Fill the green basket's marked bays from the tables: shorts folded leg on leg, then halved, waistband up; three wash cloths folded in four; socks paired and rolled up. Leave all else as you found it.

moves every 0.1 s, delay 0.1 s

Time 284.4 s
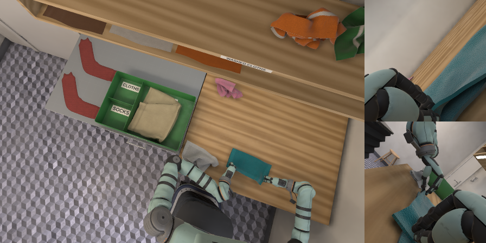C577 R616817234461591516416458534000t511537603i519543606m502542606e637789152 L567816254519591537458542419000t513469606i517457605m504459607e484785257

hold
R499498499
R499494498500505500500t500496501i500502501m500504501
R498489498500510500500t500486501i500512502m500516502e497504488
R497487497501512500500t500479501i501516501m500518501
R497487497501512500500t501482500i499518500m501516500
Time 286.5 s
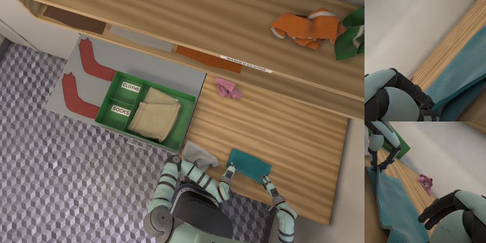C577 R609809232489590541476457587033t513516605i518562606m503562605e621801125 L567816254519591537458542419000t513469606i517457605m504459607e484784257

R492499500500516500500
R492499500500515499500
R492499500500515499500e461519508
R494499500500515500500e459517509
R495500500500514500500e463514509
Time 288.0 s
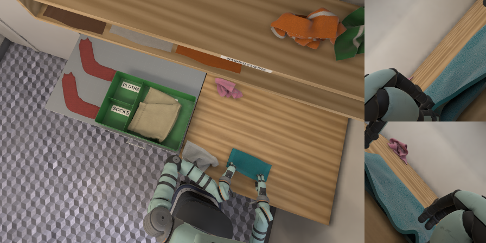C577 R604817235509590543518456588033t513516605i518562606m503562605e588816129 L567816254519591537458542419000t513469606i517457605m504459607e484784257

hold
Rt500504500i500496500m500497500
R499499500t500507500i500494500m500495500
Ri500494500
Rt500506500i500494500m500495500
Rt500505500i500494500m500495500
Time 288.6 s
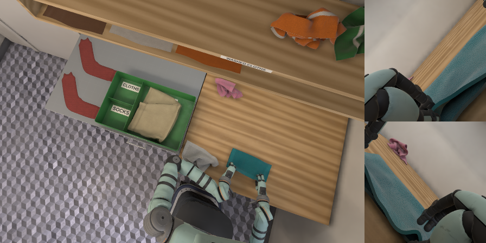C577 R604817235509590543518456588023t513522605i518557606m503558605e588816129 L567816254519591537458542419000t513469606i517457605m504459607e484784257

Rt500506500i500494500m500495500
Rt500506500i500494500m500495500
Rt500506500i500494500m500495500
Rt500506500i500493500m500495500
Rt500506500i500493500m500495500
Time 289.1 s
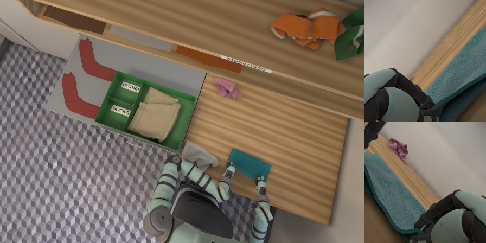C577 R604817235509590543518456588007t513530605i518548606m503551605e588816129 L567816254519591537458542419000t513469606i517457605m504459607e484784257

Rt500507500i500492499m500495500
Rt500508499i500492498m500494500
Rt500505499i499496499m501494500
Rt500504498i499497499m501493499
Rt500514496i498493497m501496497
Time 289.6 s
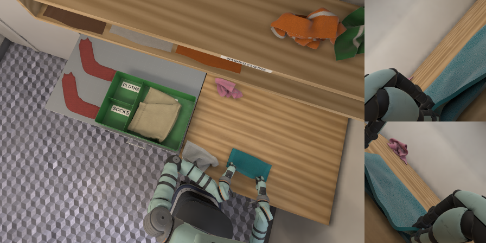C577 R604817235509590543518456588000t513532606i519544606m503545607e588816129 L567816254519591537458542419000t513469606i517457605m504459607e484784257

Rt502528490i498486494m500493495
Rt504539483i497480490m501490493
Rt505540480i497478489m501488493
hold
hold
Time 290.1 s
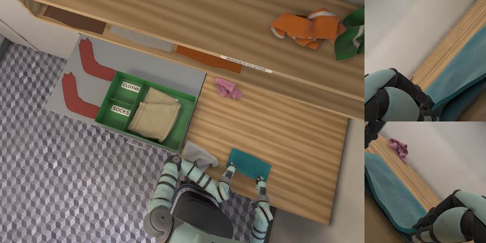C577 R604817235509590543518456588000t513534606i519543606m506544606e588816129 L567816254519591537458542419000t513469606i517457605m504459607e484784257

hold
R500493499500501500500
R501488500500502500500
R502489501500503500500
R503491501500503500500
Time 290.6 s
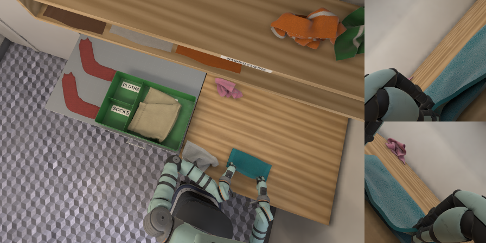C577 R604814235509590543519456588000t512534606i518543606m503543606e588817130 L567816254519591537458542419000t513469606i517457605m504459607e484784257

R505494502500503500500e503501506
R506497502500504500500e506500505
R507499503500505500500e506500504
R508500503500504499500e506500504
R505500501500502499500e504500502
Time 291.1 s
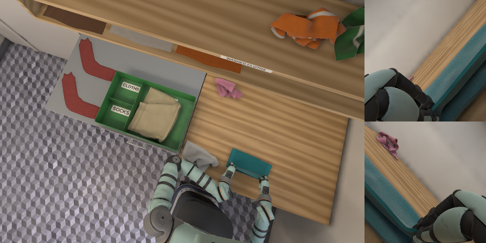C577 R607812236512590542525457587000t512534606i518543606m503543606e590817133 L567816254519591537458542419000t513469606i517457605m504459607e484784257

Re501500501
hold
R499498499
R499499499
R500502500500501500500
R500505500
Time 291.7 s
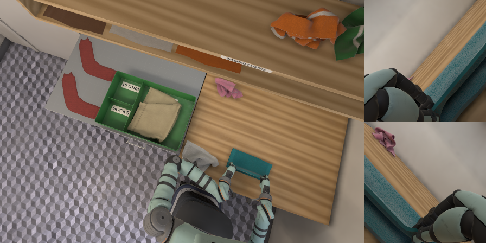C577 R609813237514590541527456586000t512534606i518543606m503543606e590817134 L567816254519591537458542419000t513469606i517457605m504459607e484784257

R500506500500501500500
R500506500
R500503500
hold
hold
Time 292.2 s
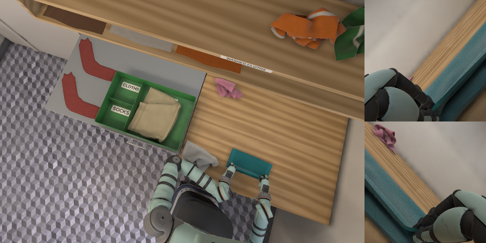C577 R609816238514590541529456585000t512534606i518543606m503543606e589817133 L567816254519591537458542419000t513469606i517457605m504459607e484784257

Rt506537482i497478489 Lt504466482i498520490m501514492
Rt504526488i498486493m501495496 Lt503475489i499512494m500507495
Rt502504497i499502499m501506499 Lt501495496i500494499m500493498
Rt501490499i499513500m501511499 Lt500510499i500486501m500487499
Rt501485498i499515499m500513500 Lt500513499i501484500m501485499
Rt500483499i499515499m500512501 Lt499514501i501488500m500487500
Rt500491500i500506500m500506501 Lt500506500i500495499m500494500
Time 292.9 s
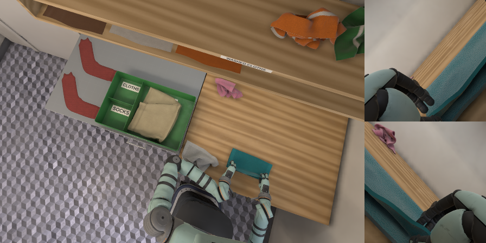C577 R609816237514590541529457585013t513528605i518554606m504553605e589817133 L567816254519591537458542419016t513475604i517446606m503447605e484784257

Rt500497500i500501500 Li500499500
Li500501500
Rt500501500
Rm500499500
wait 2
R497496493 L497496493
R495494488499500500500 L494493488499500501500
R497491490497497501500 L495490490497503502500
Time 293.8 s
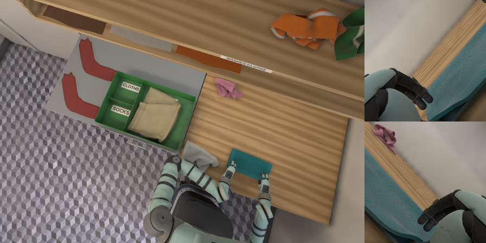C577 R609816236514590541529456585026t513520604i518559605m504559605e589817132 L566816253519591537458542419027t513481604i518441605m503441605e484785256

R500489496495493501500 L497489496496507502500
R503487500494490501500 L498486502496509503500e494477517
R505483502493489501500 L498483503495511504500e493472519
R507481502493488501500 L499481502494512504500e491471518
R507480502493487501500 L498481502495512504500e490471516
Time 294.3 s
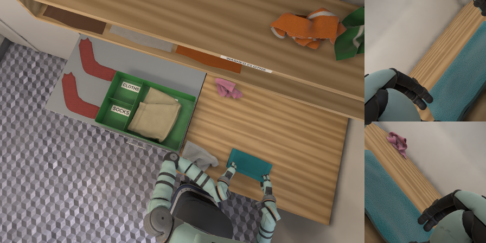C577 R610810234507594534517466592026t513520604i518559605m504559605e600815135 L565809251518594528446534423027t513481604i518441605m503441605e481778262

R506481503493487501500 L498482503495512504500
R505484504493487501500 L499484503494512504500
R504488505493486500500 L500488503495513504500
R503492506494485499500 L500492502496514504500
R503494506496485499500 L500495502497514504500
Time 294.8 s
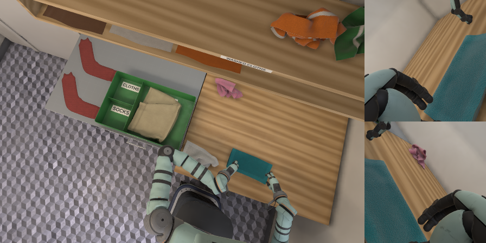C577 R613802236499598521493479597026t513520604i518559605m504559605e620805145 L565801252516598515426521436027t513481604i518441605m503441605e475764269

R502495506497485499500 L501495502499514504500
R502495507497485498500 L502496501499515503500
R502496508497485498500e511489517 L502496500498515503500
R501496508497485498500e508490518 L503496501498514504500
R502496508496486498500 L504497501499514504500
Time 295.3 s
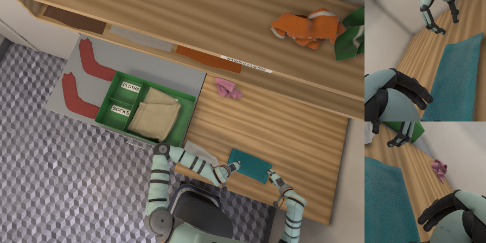C577 R615800240497599514464486592026t513520604i518559605m504559605e630798152 L566800253511599507410513459027t513481604i518441605m503441605e471756271

R502497509496486498500 L504497500499514503500
R501497509497486498500 L504497500499513503500
R501497510497486498500 L504497500499513503500
R501497510497487499500 L505498499498513503500
R500497509497488499500 L505498499499512503500
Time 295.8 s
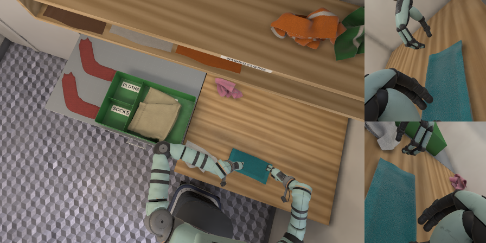C577 R616799245498600506440494579026t513520604i518559605m504559605e635790162 L568799254506600503402506483027t513481604i518441605m503441605e473751272

R500498509498488498500 L505498499499512503500
R500498509498488498500 L505498499499511503500
R500498509498490498500 L504498499499510502500
R499498505499494499500 L502498499499506501500e505496500
hold
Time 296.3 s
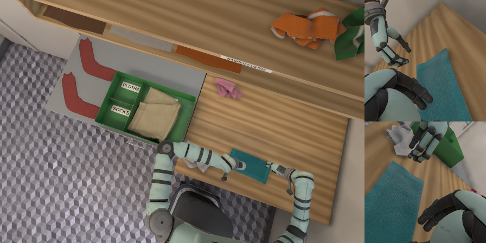C577 R617799251500600501423500564026t513520604i518559605m504559605e636784171 L572799253500600500400500506027t513481604i518441605m503441605e477748272

R499498499
hold
hold
hold
L499499500
L499500500
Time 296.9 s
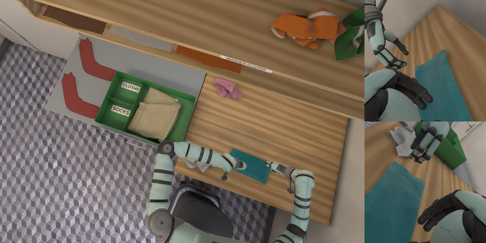C577 R617799251500600500422500562026t513520604i518559605m504559605e636784172 L572799253500600499400500507027t513481604i518441605m503441605e477747272

hold
hold
hold
R486503508500496500500t500494500i500506500m500506500e490505514 L514502493500505500500t500506500i500494500m500494500
R472507517499492500500t500488500i500511500m500512500e483507525 L529507487501510500500t500512500i500488500m500488500
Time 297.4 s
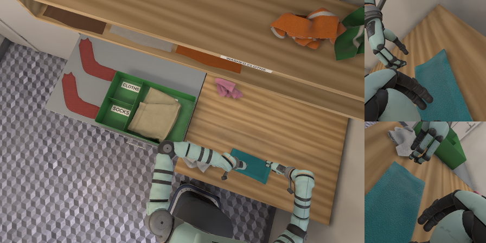C577 R617799251500600500422500562026t513520604i518559605m504559605e636784172 L572799254500600499400500507027t513481604i518441605m503441605e477747272

R469510520499491500500i500511500m500511500 L534510486501512500500i500489500
R471512518500490500500 L533511486500512499500
R475513514501489499500 L527513487500513499500
R480514510501489499500 L519514490501513499500
R488515506500491500500 L510516494501510499500
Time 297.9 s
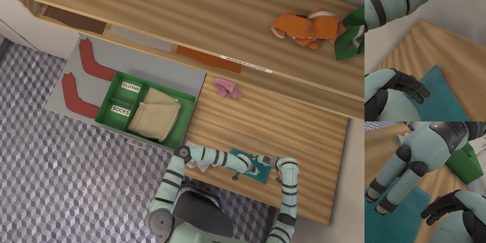C577 R603806261500600499412501547050t513508604i518571605m504571606e627787185 L589806247499600500404499529050t513492604i518429605m503429605e495754267

R495518502500495500500 L503518497500506500500
R499519500 L500519499500503500500
R500517499 L499517500
R499512499 L499513499
R499507499e493505501 L499508499
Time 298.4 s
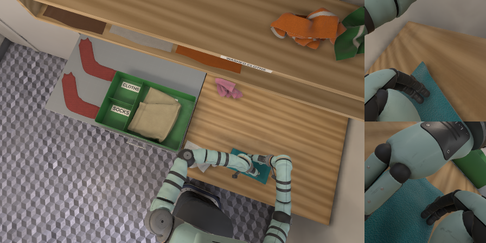C577 R600816263500600499408501539050t513508604i518571605m504571606e622790186 L592816245499600500408499539051t513493604i518429605m503429605e500762263

R499504499 L498504499
R499502499 L498502500
Rm500501500
hold
Rt500499500
hold
Rt500503500i500497500m500498500 Lt500496500i500503500m500503500
Rt500506500i500495500m500495500 Lt500494500i500505500m500505500
Ri500495500 Li500505500
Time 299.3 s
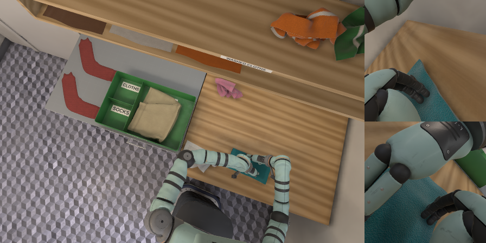C577 R600819263500600500408500539050t513508604i518571605m503571605e620792186 L592819245500600500408500539050t513492604i518429605m503429605e500763262

Rt500505500i500495500m500495500 Lt500495500i500505500m500505500
Rt500504500i500495500m500495500 Lt500495500i500505500m500505500
Rt500504500i500495500m500495500 Li500505500m500505500
Rt500504500i500495500m500495500 Lt500496500i500505500m500505500
Rt500504500i500495500m500495500 Lt500496500i500505500m500505500
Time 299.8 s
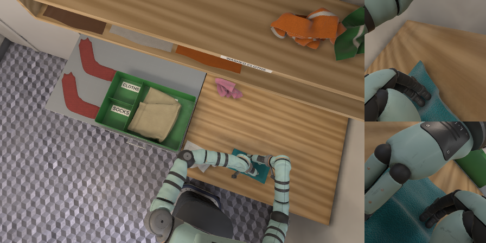C577 R600819263500600500408500539038t513513604i517564605m504564605e620792186 L592819245500600500408500539038t513486604i518436605m503436605e500763262

Rt500504500i500495500m500496500 Lt500496500i500505500m500505500
Rt500504500i500495500m500496500 Lt500496500i500505500m500505500
Rt500504500i500495500m500496500 Lt500495500i500505500m500505500
Rt500505500i500495500m500496500 Li500505500m500505500
Rt500505500i500495500m500496500 Lt500495500i500505500m500505500
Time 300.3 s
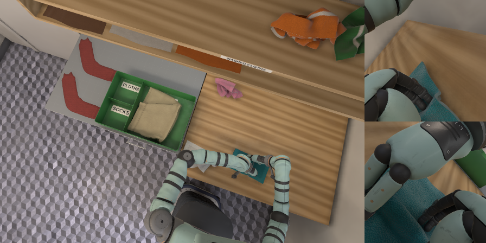C577 R600819263500600500408500539027t513518605i517558605m504558605e620792186 L592819245500600500408500539029t512484605i518442605m503442605e500763262

Rt500505500i500494500m500496501 Lt500494500i500505500m500505500
Rt500505500i500494500m500496501 Lt500494500i500505500m500505500
Rt500505500i500494500m500495500 Lt500493500i500505500m500505500
Rt500506500i500493500m500494500 Lt500493500i500505500m500505500
Rt500507499i500492499m500494499 Lt500492500i500506500m500505500
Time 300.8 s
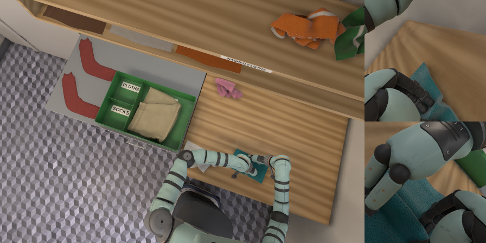C577 R599819263500600500408500539017t513522605i518552606m504552606e620792186 L592819245500600500408500539018t512479605i518449606m503449605e500763262

Rt500508499i500491499m500494499 Lt500491499i500507499m500506499
Rt500503499i500494499m500494499 Lt500496499i500508499m500507499
Ri500496499m500494500 Li500506499m500505499
Rm500494500 Lt502482495i499510496m501505497
Rm500493499 Lt503470489i499516492m501508495
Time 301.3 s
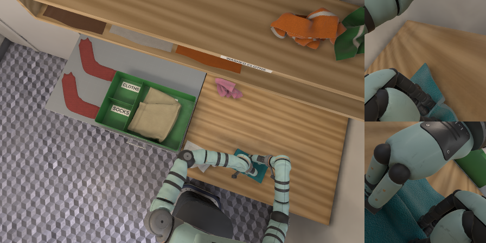C577 R600819263500600500408500539011t513522605i518547607m503546606e620792186 L592818245500600500408500539012t512478606i518454606m503453606e500763262

R500501499t500511498i499492498m500497498 Lt505463484i498521489m501511494
Rt502523493i499484494m501494496 Lt505467484
Rt503533486i498477489m501490493
Rt503534485i497479489m501489494
Lt504468484
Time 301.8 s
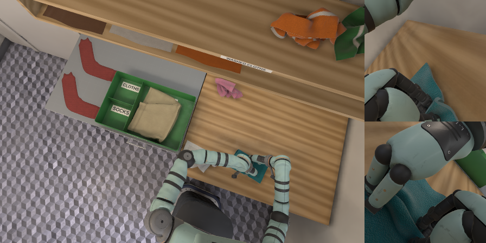C577 R600819263500600500408500539005t514524605i520541605m504543605e620792186 L592819246500600500408500539005t513471605i517455606m503453605e500763262

Lm501511494
Rt504534484i497479489m502489494
hold
Rm502488494
hold
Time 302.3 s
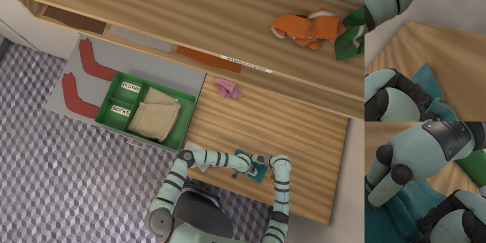C577 R600819262500600500408501539004t513525605i518541605m504543605e620792186 L592819246500600500408500539005t513471605i518455606m505453605e500763262

R500497500t504535484 L498498499
R500490500m501488494 L498491499
R499483499 L499483499
R499478499t504536484i497479488m501487493 L499478498
R499475499 L498476498
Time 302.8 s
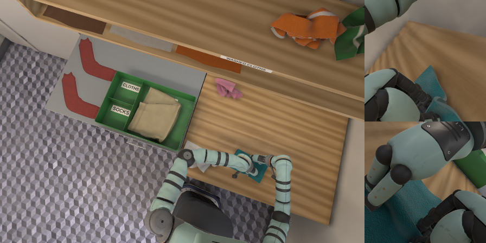C577 R600815263500600500408501539004t513525605i518541605m503542606e622791186 L592815246500600500408500539004t513471605i518455606m505453605e499761263

R499474499 L498475499
R499475500i497478488 L499475499
R500474500 L499475499
R499474500 L499475499
R499474500e503488508 L498475499
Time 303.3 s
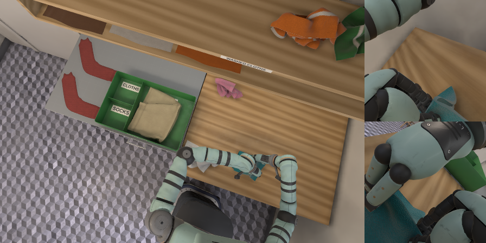C577 R600802263501600500408501539004t513525605i518542605m505543606e627784188 L592802245500600500408500539004t513471605i518455606m505453605e499753265

R499475499 L498475499
R499476499 L499476499
R499476500 L499477499
R499478500 L499479499
R499482499 L499483499
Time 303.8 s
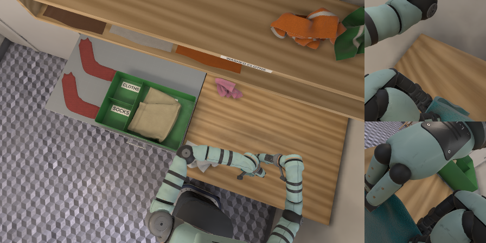C577 R600790263500600500408501539004t513525605i518542605m505543606e630777191 L592789245500600500408500539004t513471605i518455606m505453605e499745266

R499490499
L498497499
hold
hold
hold
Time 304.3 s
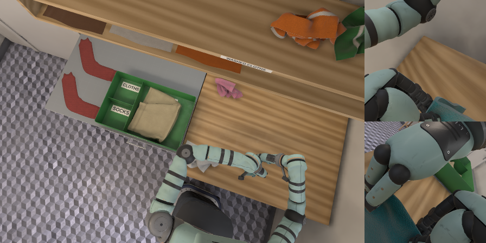C577 R600785263500600500408501539004t513525605i518542605m505543606e631774192 L592785245500600500408500539004t513471605i518455606m505453605e499743266

hold
hold
hold
hold
hold
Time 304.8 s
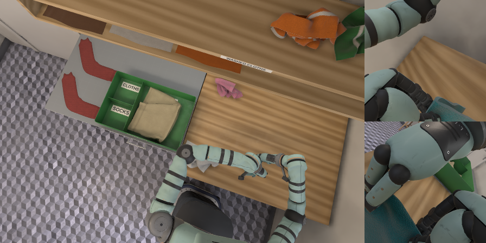C577 R600785263500600500408501539004t513525605i518542605m505543606e631774192 L592785245500600500408500539004t513471605i518455606m505453605e499743266

hold
hold
hold
hold
hold
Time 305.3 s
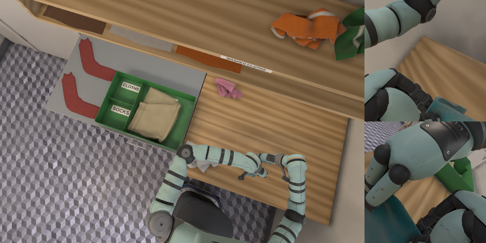C577 R600785263500600500408501539004t513525605i518542605m505543606e631774192 L592785245500600500408500539004t513471605i518455606m505453605e499743266

hold
hold
hold
hold
hold
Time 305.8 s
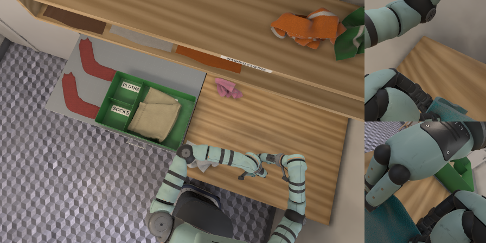C577 R600785263500600500408501539004t513525605i518542605m505543606e631774192 L592785245500600500408500539004t513471605i518455606m505453605e499743266

hold
hold
hold
hold
R499499500 L498499499
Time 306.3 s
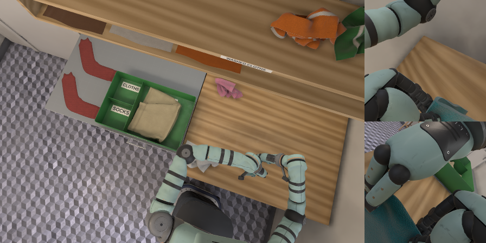C577 R600785263500600500408501539004t513525605i518542605m505543606e631774192 L592785245500600500408500539004t513471605i518455606m505453605e499743266

R499504500 L499504499
R499510499 L499510499
R499511499 L498512499
R499509500 L498511499
R499508501 L499510500
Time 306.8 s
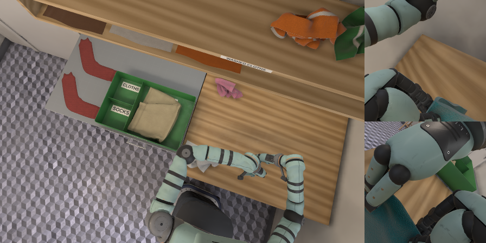C577 R600789263500600500408501539004t513525605i518542605m505543606e630776191 L592789245500600500408499539004t513471605i518455606m505453605e499746266

R500507502 L499509501
R501506502 L500508502
R501505503 L501507503
R501503504e493503506 L501505504
R501502505 L501504505
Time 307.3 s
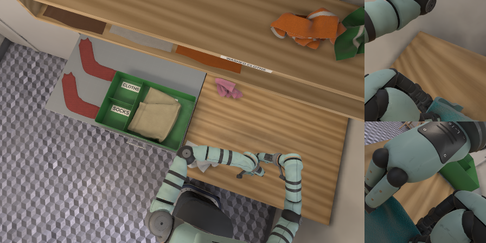C577 R600794264500600499408500539004t513525605i518542605m505543606e629778191 L592794247500600500408500539004t513471605i518455606m505454605e500749266

R501501505 L501502505
R501499504 L501500504
L500499502
R499498500
R499498500
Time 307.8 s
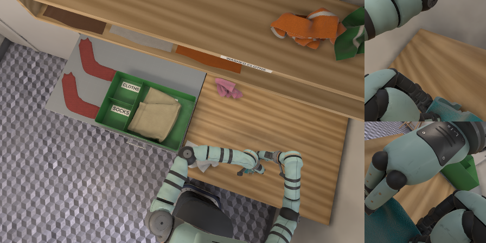C577 R601795266500600499408500539004t513525605i518542605m505543606e627779193 L594797249500600500408500539004t513471605i518455606m505454605e501751265

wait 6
Lt503471486i498519490m499509495
Lt501485494i499506496m499501498
Lt500502499i500492499m499491500
Lt500509500i500487500m499488500
Lt500511500i500488500m499489500
Lm500494500
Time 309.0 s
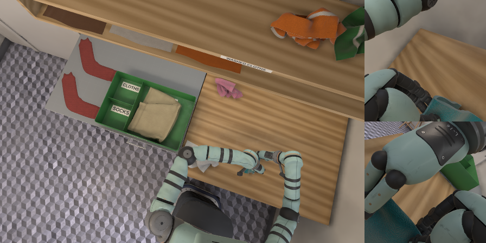C577 R601795267500600500408501539004t513525605i518542605m505543606e627779193 L594797249500600500408500539014t513474604i518447605m504446605e501751265

Lt500503500i500498500m500499500
hold
Li500501500
hold
hold
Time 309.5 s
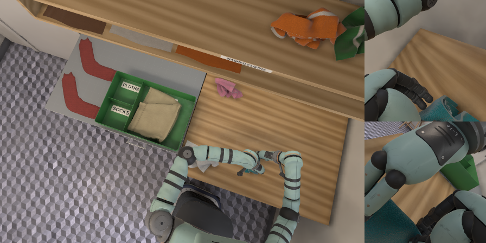C577 R601795267500600500408501539004t513525605i518542605m505543606e627779193 L594797249500600500408500539027t513481604i518441605m503441605e501751265

hold
hold
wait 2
R499495499 L498497498t500502500i500498500m500498500
R499492500 Lt500508500i500492500m500492500
R499491500 L499497499t500512500i500488500m500487500
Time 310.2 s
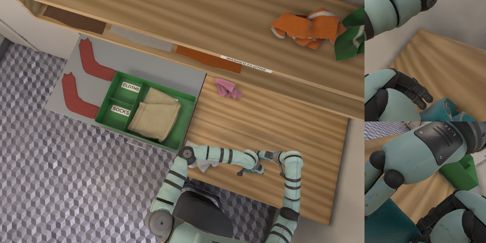C577 R601794267500600500408501539004t513525605i518542605m505543606e627778193 L594796249500600500408500539029t513482604i518440605m503440605e500751265

R499490499 L499497499i500490500
R499489499 L498496499t500506500
R499490500 L498496499
R499490500
R499491500 L499497499
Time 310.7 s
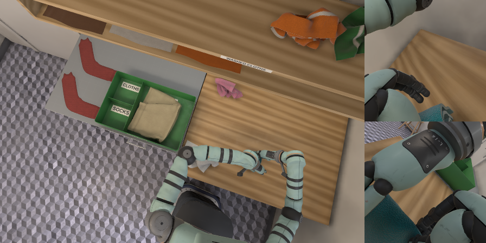C577 R601790267500600500408501539004t513525605i518542605m505543606e628775194 L594795249500600500408500539052t513493604i518428606m503428605e500750265

hold
hold
hold
hold
hold
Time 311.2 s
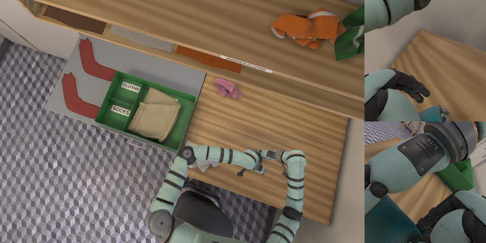C577 R602788267500600500408501539004t513525605i518542605m505543606e628774195 L594795249500600500408500539052t512493604i518428606m503428605e500750265

hold
hold
Lt500501500i500499500m500499500
Lt500507500i500493500m500494500
Lt500509500i500491500m500492500
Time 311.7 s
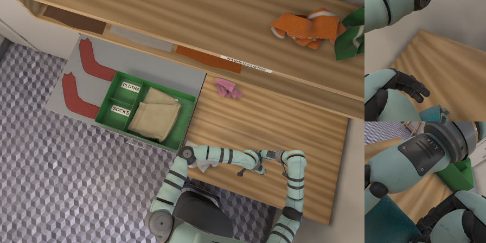C577 R602788267500600500408501539004t513525605i518542605m505543606e628774195 L594795249500600500408500539054t512494604i518427606m503427605e500750265

Lm500493500
hold
hold
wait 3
L496496499506500497500e495494503
L493495500511500495500
